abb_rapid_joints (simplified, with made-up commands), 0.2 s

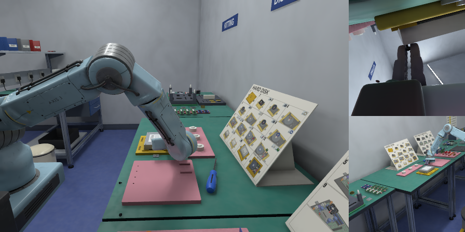R joints 102 61 26 96 37 71 16, 287 -494 872, 92 24 -32, -25 97 1, 5. Torso joints 505. Base. Camera -508 -496 1219, 96 -3 -29, -3 -100 0
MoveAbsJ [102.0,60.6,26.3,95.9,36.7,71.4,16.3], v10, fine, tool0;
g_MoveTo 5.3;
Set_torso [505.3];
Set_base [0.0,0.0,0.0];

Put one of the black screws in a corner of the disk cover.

MoveAbsJ [101.8,60.7,26.2,95.7,36.7,71.3,16.5], v10, fine, tool0;
g_MoveTo 0.0;
